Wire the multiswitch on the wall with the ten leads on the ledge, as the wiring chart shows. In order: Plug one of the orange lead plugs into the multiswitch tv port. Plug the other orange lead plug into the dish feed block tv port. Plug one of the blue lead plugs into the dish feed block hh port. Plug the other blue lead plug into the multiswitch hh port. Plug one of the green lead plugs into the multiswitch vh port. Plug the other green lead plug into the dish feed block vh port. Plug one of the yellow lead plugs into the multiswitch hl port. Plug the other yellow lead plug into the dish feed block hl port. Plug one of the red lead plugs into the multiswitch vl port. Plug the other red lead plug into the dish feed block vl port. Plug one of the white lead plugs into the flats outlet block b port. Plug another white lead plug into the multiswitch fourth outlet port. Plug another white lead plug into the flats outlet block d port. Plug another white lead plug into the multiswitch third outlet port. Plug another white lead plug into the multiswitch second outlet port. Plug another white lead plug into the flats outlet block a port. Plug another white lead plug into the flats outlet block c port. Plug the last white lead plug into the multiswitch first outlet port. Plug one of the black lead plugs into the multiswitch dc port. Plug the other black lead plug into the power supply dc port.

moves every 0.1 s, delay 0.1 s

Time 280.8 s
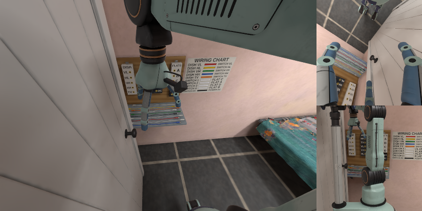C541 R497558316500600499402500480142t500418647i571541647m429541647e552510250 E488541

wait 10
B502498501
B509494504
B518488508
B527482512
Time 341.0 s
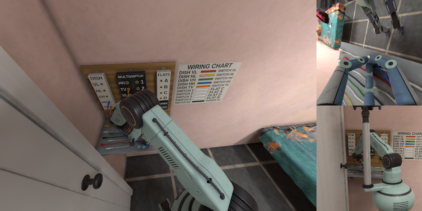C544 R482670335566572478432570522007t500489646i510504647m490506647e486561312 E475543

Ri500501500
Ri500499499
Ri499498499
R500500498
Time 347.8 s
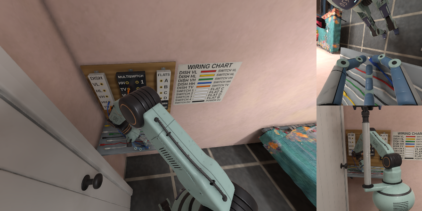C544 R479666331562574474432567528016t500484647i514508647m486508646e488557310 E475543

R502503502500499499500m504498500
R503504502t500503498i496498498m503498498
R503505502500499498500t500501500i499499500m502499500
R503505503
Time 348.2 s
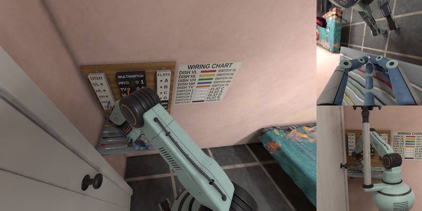C544 R480668332564573475433569527006t500489646i509505646m490506646e487558310 E475543

R502505502499499499500
R501504501
R500505501
R500505501
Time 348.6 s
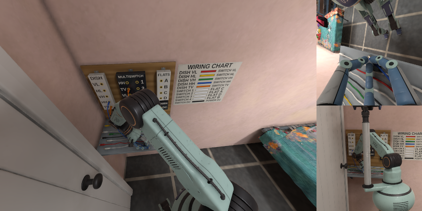C544 R481670332565572474433569526006t500489647i510505647m490506646e486560311 E475543

R500505500
R500505500
R500499500
Ri499501500
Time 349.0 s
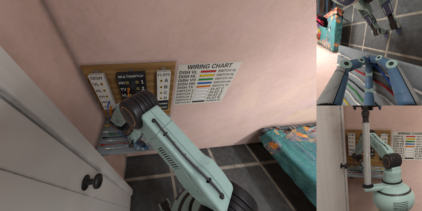C544 R481671333565572474433569526007t500489647i511505647m490505647e486561311 E475543

Ri499502500
Ri499501500
hold
hold
R499500497
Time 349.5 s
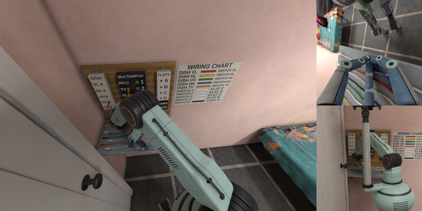C544 R481671333565572475433569526007t500489647i510506647m490506647e486561311 E475543

R498500494
R497500493i499500499
R497499493t500497500i502502499m498502500
R499498496
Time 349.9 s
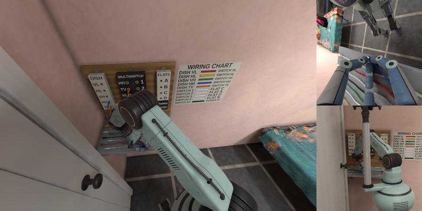C544 R480671330565572475433569526007t500489647i510506647m490506647e486560310 E475543

R500497499
R500495499i501500501m499500500
R499493499t500494500i505502501m495503500
R498492497501500501500t500493500i506503501m494503500
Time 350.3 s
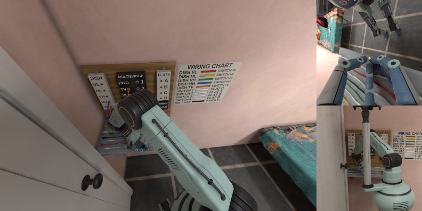C544 R480669329565572475433569526012t500486647i512507646m488507647e486559309 E475543

R497492496501500502500i505503500
R497493496501500502500
R497494497501500502500
R498497498
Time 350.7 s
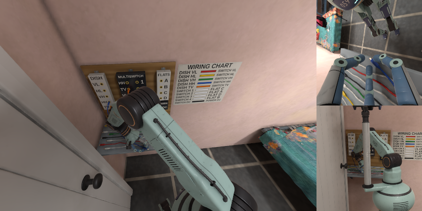C544 R479666328563574476431567527025t500479647i517510647m483510647e487555307 E475543

hold
R500500500
hold
R500500501
R500503503499497499500
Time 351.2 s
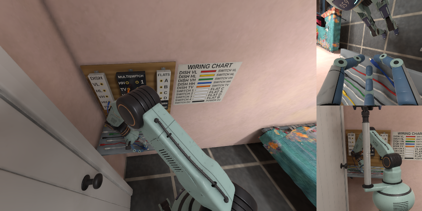C544 R478665327562575476431567527025t500479647i517510647m482510647e487554307 E475543

R499507506499494498500
R499510507500493498500
R499511506500494498500
R500510503
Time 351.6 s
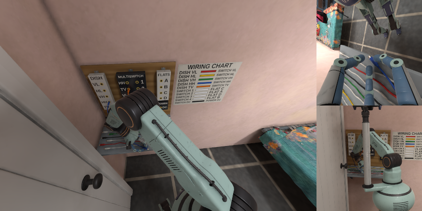C544 R478668330566573481430569521025t500479647i517510647m482510647e484559308 E475543

R500507501500499500500
R500504500
hold
hold
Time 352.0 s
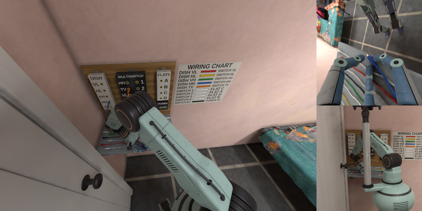C544 R478671331567572481430569520025t500479647i517510647m482510647e484561308 E475543

hold
Rt500506500i496497500m504497500
R499501499
Rt500506500i496497500m505497500
R500501500t500506500i495497500m505498500
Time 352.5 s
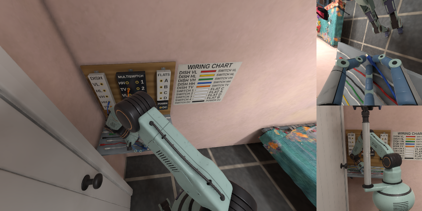C544 R478671330566572481430569520016t500485647i514508647m486508647e484561308 E475543

Rt500506500i495498500m505498500
Rt500506500i495497500m505497500
Rt500506499i499500499m501500499
Ri498499499m502499499
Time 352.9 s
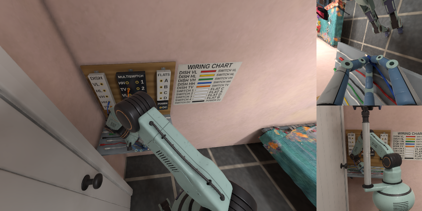C544 R478672330566572481430569520006t500492647i511506648m489506648e484561308 E475543

Rt500507495i488494493m512494493
Rt500516490i476487484m524487484
Rt500524482i466481471m534481471
Rt500518487i472485477m528485477
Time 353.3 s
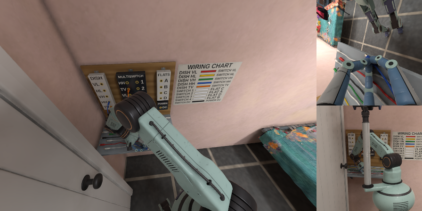C544 R478672330566572481430569520000t500497644i509503646m491503646e484561308 E475543

Rt500523482i465482468m534482468
hold
hold
R500496500
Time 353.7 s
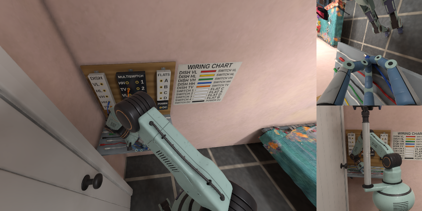C544 R478672330566572481430569520000t500498643i509503646m491503646e484561308 E475543

R500491500
R499483499500498500500
R499475499500494501500
R499467498500489501500
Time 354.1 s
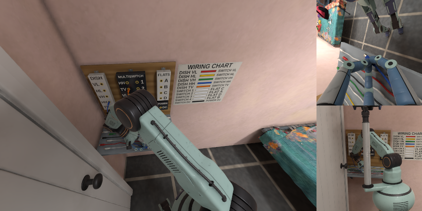C544 R478664330567573484429568517000t500498643i509503646m491503646e485555306 E475543

R500462498500485501500
R501461500501483501500
R502461503500482501500
R504462506499481501500
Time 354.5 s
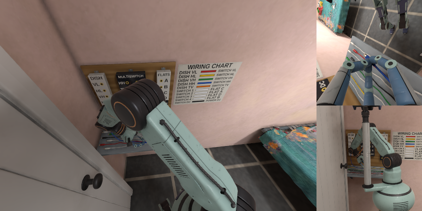C544 R478648331566575501425566499000t500498643i509503646m491503646e491541297 E475543

R505462507499481501500
R505462509500481501500
R504463510500481500500
R503465510499482500500
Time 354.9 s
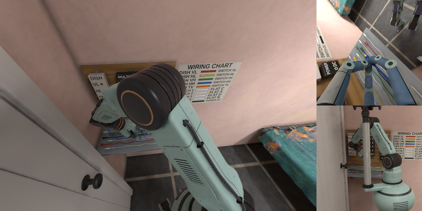C544 R480631335562576519428565477000t500498643i509503646m491503646e501529289 E475543

R503464512499482500500
R501464513499481500500
R499466514499481501500
R498465516499481501500
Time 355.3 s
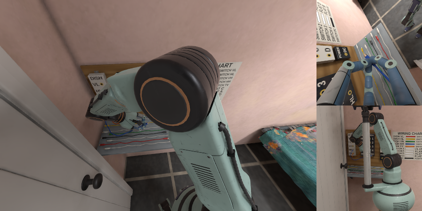C544 R480616342553578535436563456000t500498643i509503646m491503646e511521283 E475543

R497467517500482500500
R495467519500482500500
R494467520500481500500
R494468519500481500500
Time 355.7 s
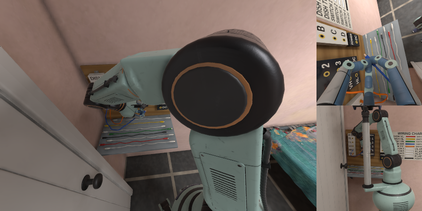C544 R478601350541578547451562439000t500498643i509503646m491503646e520516278 E475543

R493469519500481500500
R492469520501481501500
R491471520501482501500
R489473520500481500500
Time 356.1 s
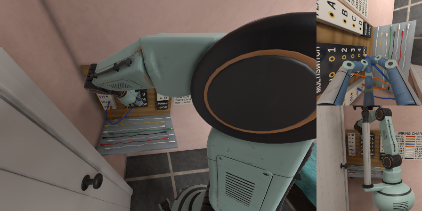C544 R474588359525579557469562428000t500498643i509503646m491503646e527513275 E475543

R488476521500481500500
R486482521501481500500
R483486522501481501500
R478494524501481501500
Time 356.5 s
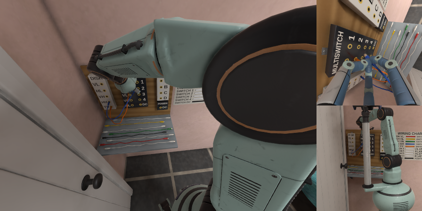C544 R467579369508579561492562422000t500498643i509503646m491503646e529513276 E475543

R475504524501482500500
R475511523501484500500
R479512521500488501500
R487508516500493501500
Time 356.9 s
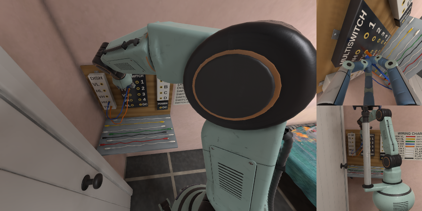C544 R457582379493578562510562422000t500498643i509503646m491503646e524516282 E475543

R495504510
R498502504501499501500
hold
hold
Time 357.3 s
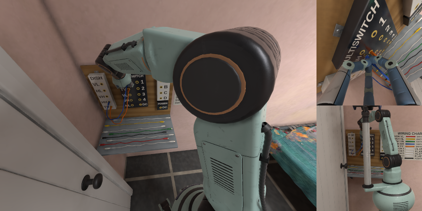C544 R455584382491578562511563423000t500498643i509503646m491503646e522517283 E475543

hold
R500499503499501500500
R500499506
R499500506499501500500
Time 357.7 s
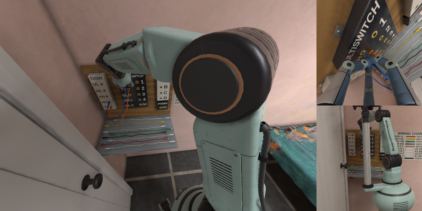C544 R455583383491578562511562422000t500498643i509503646m491503646e522517284 E475543

R499499506
R500500505
R500500504
hold
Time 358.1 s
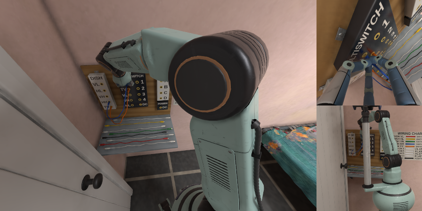C544 R455583385492579561510562422000t500498643i509503646m491503646e521518286 E475543

R500500503
hold
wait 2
R499500505501500501500
R498500508503500501500
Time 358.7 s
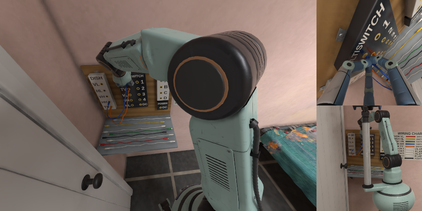C544 R455583386491579561510562422000t500499643i509503646m491504646e521518286 E475543

R498500510504500501500
R498500511504500500500
R499501511i465481467
hold
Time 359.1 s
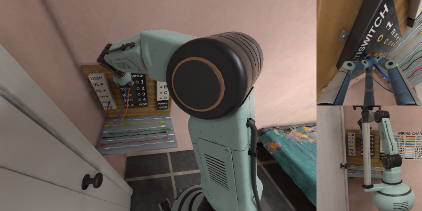C544 R454583388491576564510565424000t500500642i509505646m491505646e520519287 E475543

hold
hold
R500500501
R501500497
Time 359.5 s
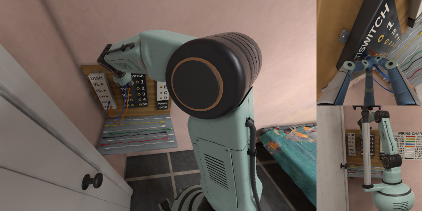C544 R454583387491576564510565425000t500500642i509504646m491504646e520519287 E475543

R501499496
R501499497
hold
hold
R500499499
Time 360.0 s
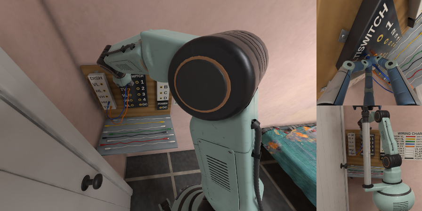C544 R454583386491576565510565425000t500499642i509503646m491503646e521518285 E475543

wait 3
R500500499
hold
hold
Rt500520484i466483468m534482468
Rt500519484i467483469m533483469
Rt500511491i475488480m525488480
Rt500496500i492498495m508498495
Rt500487503i504505501m496505501
R500499500t500487503i505506502m495506502
Rt500490503i504506502
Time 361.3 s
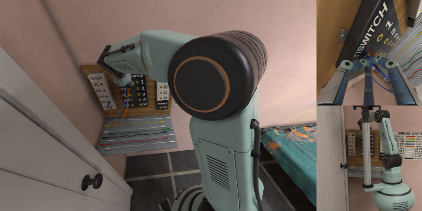C544 R454583386491576565510565425005t500491644i510504646m490504645e521518286 E475543

hold
Rt500500501i501501500m500501500
Ri500499500m501500500
Rt500501501i499499500m501499500
Rt500501501
R500500500t500499501i501500500m499500500
R501499497i500500499
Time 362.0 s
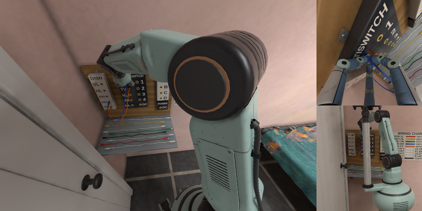C544 R454583386491576565510565425013t500486647i513508647m487508647e521518286 E475543

R501498494t500496500i502501499m498501499
R501495493
R501493494t500495500i505503500m496502500
R502493495t500496500
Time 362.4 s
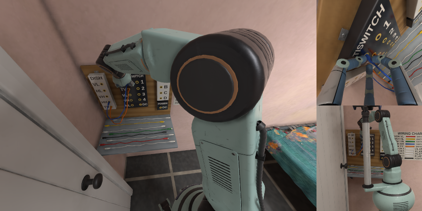C544 R455582384491576565510566425018t500483647i514508646m486509646e522517284 E475543

R506493495500501500500
R517492494500505500500
R529492493499509500500
R539499493499514500500
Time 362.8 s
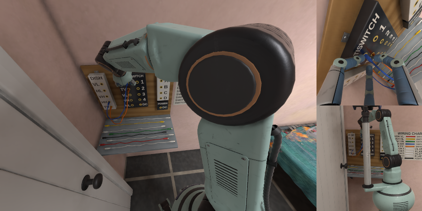C544 R460578382494575565506566425025t500479647i518510647m483510647e526515280 E475543

R545509493499517500500
R542520494499518500500
R537528495499520499500
R532535496499520499500
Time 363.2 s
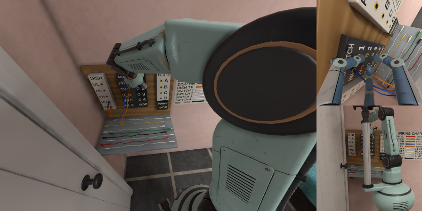C544 R479584379510576564486565425026t500479647i518511647m482510647e530513278 E475543

R527539496499519499500
R525543495499520498500
R524544494500520498500
R522545495500519499500
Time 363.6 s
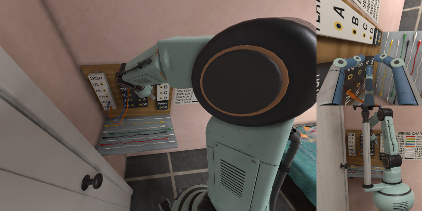C544 R491601376530577557466564431026t500479647i518511647m482510647e525516283 E475543

R522546495500519499500
R523547494500520499500
R523547493501520499500
R522546493501519499500
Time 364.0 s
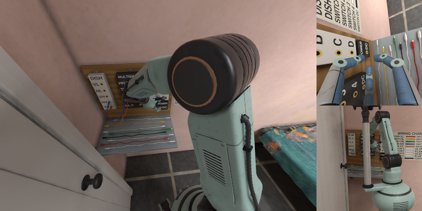C544 R502621373546576546448565445026t500479647i518511647m482510647e518522293 E475543

R523546493501519499500
R523546494501519499500
R524547493501519499500
R524547493501519499500
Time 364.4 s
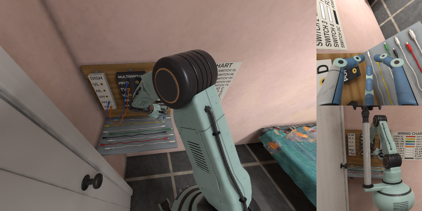C544 R513642370559574532436567463026t500479647i518511647m482510647e512532305 E475543

R523547492502518499500
R521543493502516499500
R517537494501513500500
R510525496501508500500
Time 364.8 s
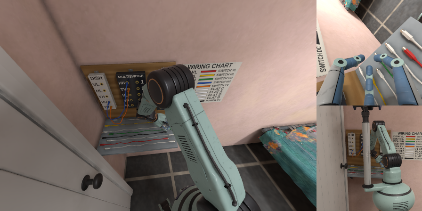C544 R523661366567572517430569482026t500479647i518511647m482510647e508545316 E475543

R505514498501504500500
R502506499
hold
hold
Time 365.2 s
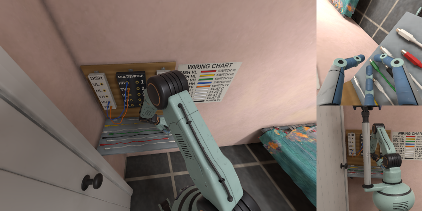C544 R525667365568572514429570487026t500479647i518511647m482510647e508547318 E475543

R499499501
R496500503
R493502505499501500500
R492505506
